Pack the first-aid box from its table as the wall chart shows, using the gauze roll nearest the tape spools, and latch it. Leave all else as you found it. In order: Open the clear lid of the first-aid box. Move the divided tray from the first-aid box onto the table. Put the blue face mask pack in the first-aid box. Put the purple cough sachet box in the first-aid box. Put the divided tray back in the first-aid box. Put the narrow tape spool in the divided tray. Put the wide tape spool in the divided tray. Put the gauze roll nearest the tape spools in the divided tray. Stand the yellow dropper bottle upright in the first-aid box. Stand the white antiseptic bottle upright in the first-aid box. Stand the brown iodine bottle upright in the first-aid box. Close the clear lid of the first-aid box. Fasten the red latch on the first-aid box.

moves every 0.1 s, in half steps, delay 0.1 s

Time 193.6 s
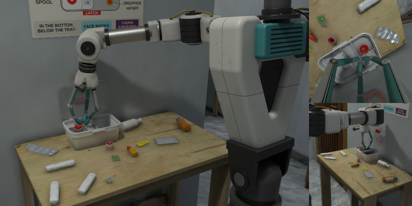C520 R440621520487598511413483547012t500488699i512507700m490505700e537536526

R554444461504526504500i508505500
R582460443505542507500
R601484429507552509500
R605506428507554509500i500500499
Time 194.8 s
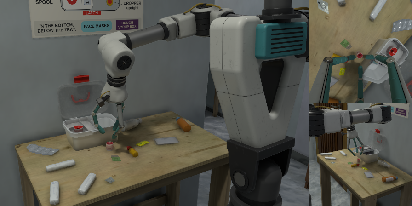C520 R467624503486596524445472579037t500475699i521513699m478512700e547530534

R498512500
R496528502498500502500
R495552506
R495564508
R495562506
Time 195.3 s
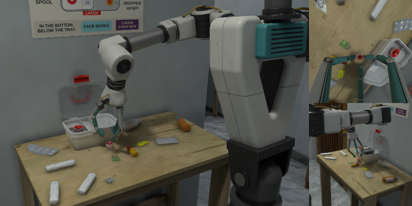C520 R466630504486596523445473579037t500475699i521513699m478512700e547535534

R496546504
R498526500
hold
hold
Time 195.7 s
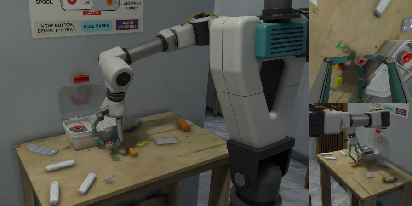C520 R466638505486596523445473579037t500475699i521513699m478512700e547539533

R500498498
hold
Rt500503500i498499500m503498499
Rt500505500i496498500m505497499
Rt500505500m505497500
Rt500505500i497498500m504498500
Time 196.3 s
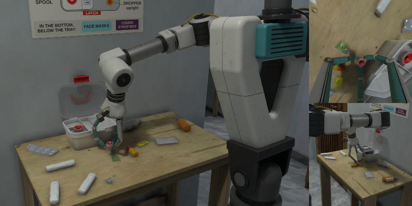C520 R466638505486596523445473579031t500478699i519512699m481511699e547539533

Rt500505500i497498500m504498500
Rt500505500i497498500m504498500
Rt500502499i497498499m503498499
Rt500506498i492495497m508495497
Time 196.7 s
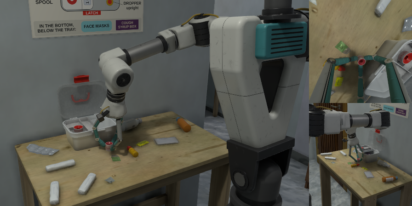C520 R466638505486596523445473579024t500483700i517510700m484509700e547538533

Rt500510496i486492495m513492494
Rm514492495
R500496498i487492495m513493495
R500486498
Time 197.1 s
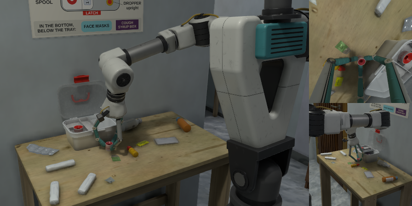C520 R466638505486596523445473579021t500484699i516510699m486508699e547538533

R498468498
R496438500
R492410501500496500500
R481390506500488500500
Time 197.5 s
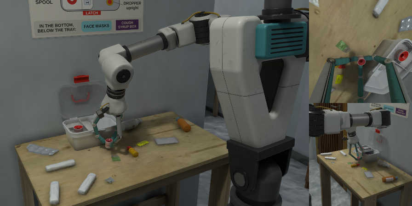C520 R465633505485596523445472579021t500484699i516510699m486508699e547536534

R467384513498480498500
R441400527498464498500
R416424536498450498500
R397458545498440500500
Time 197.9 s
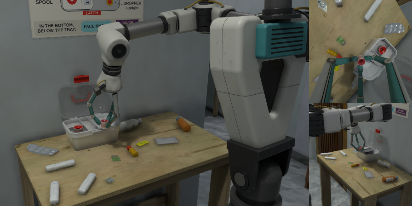C520 R460615507484596521437474573021t500484699i516510699m486508699e548527534

R389488550500434500500
R391512550502434502500
R401524545504438502500
R423522533504452504500
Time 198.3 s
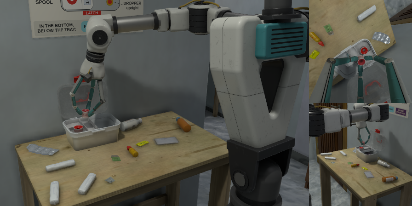C520 R442611515478597513415475545021t500484699i516510699m486508699e542529531

R448516523502466504500
R473508511
R487502505502492502500i488491495m513494496
hold
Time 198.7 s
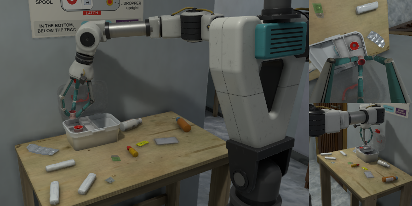C520 R430614520475596508407473524021t500484699i516510699m486508699e537534526

hold
hold
R502508496
R502518496
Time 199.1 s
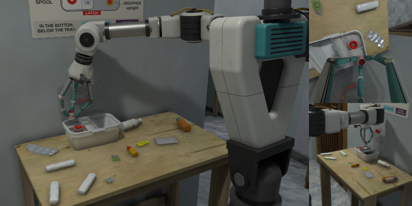C520 R430614520474596508407473523021t500484699i516509699m486508699e537535526

R502532496502500502500
R500536498
R500534496
R500526498
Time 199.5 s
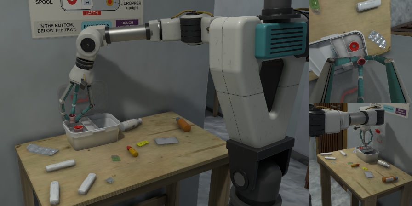C520 R430619520473596508407472523021t500484699i516509699m486508699e537537526

hold
R500506498
hold
hold
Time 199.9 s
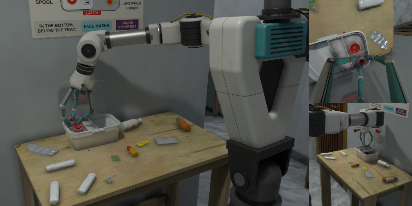C520 R430623520473596509407472523021t500484699i516509699m486508699e537539526

Ri486492495m512493496
Rt500507498i490494497m509495497
R500498498500502500500t500502499i497498499m503498499
Rt500499500i501500500m500501500
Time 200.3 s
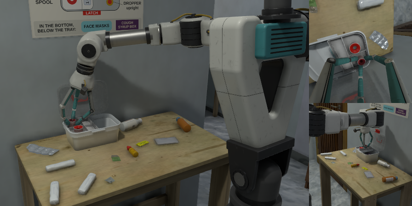C520 R430623520473596509407472523021t500484699i516510699m486508699e537539526

Rt500499500i501500500m499501500
R500496498500502500500t500498500i501500500m499501500
R500484496500500500500t500498500i502501500m498501500
R498468496t500497500i503502500m497501500
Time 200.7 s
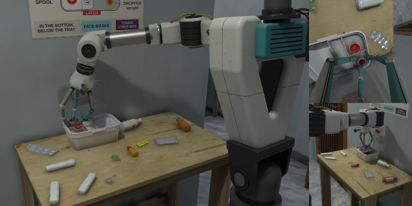C520 R430623520473596509407472524026t500482699i518510699m484510699e537539526

R499442488498502498500t500496500i502501500m497502500
R500426476496508496500m497501500
R499436448491522493500t500498500m498501500
R498460417485538491500
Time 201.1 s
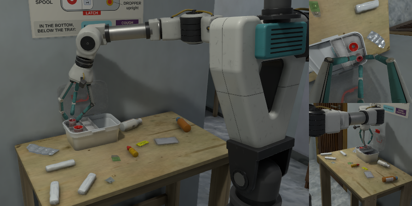C520 R430613518474596508408473527033t500477699i521512699m480512699e536533525

R496498391481550488500
R495526379479558486500
R498548375481560484500
R498556377484560482500
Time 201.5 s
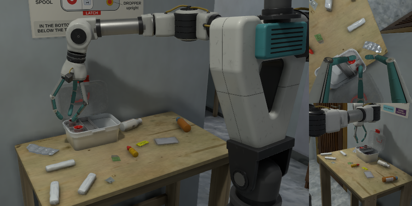C520 R430613500483598503418484555034t500477699i521512699m480512699e528534517

R499558383486556483500
R498556393487552485500
R500544418491542489500
R500530442493528491500
